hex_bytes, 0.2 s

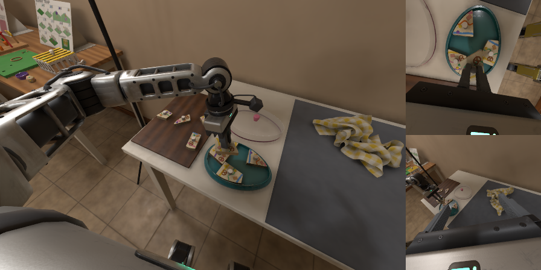R 471 91 78, -25 44 86, 96 0 27, 110. L 70 375 294, 21 97 -10, -46 0 -89, 14. Base. Head 17 49. Camera 476, 0 76 65, 100 0 0

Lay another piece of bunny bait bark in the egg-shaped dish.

8008008008008008000008937F78277907FF9D2EB4800800800800800
